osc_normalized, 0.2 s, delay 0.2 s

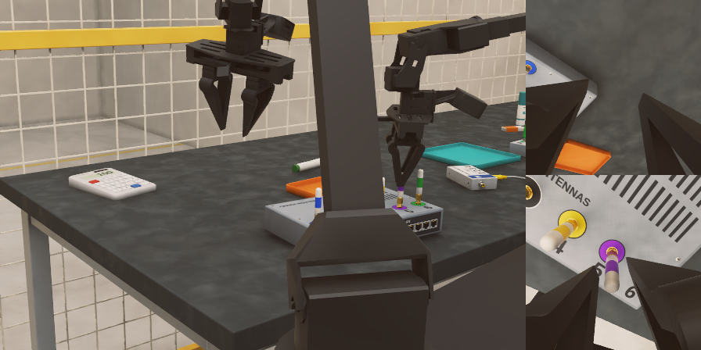R 375 -45 93, 1 0 -100, 63 -77 1, 21. L 487 204 192, 16 -10 -98, 96 24 13, 36. Camera -217 846 376, 69 -68 -26, -70 -71 2

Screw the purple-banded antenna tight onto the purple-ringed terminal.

[-0.001, -0.001, -0.007, 0.000, 0.000, 0.000, 0.38, 0.000, 0.000, 0.000, 0.000, 0.000, 0.000, -0.08]
